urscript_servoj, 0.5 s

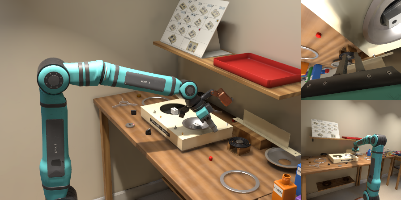R joints 31 -2 108 -16 40 23, 631 -394 102, 39 -44 -81, 72 69 -3, 21. Base. Camera -606 -1194 826, 67 64 -38, 69 -72 -1
servoj([0.5491, -0.0346, 1.8913, -0.2748, 0.6907, 0.4013])
rq_move(206)
set_base([0.000, 0.000, 0.0000])

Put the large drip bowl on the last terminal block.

servoj([0.7041, 0.0599, 1.8203, -0.0304, 0.6009, 0.6894])
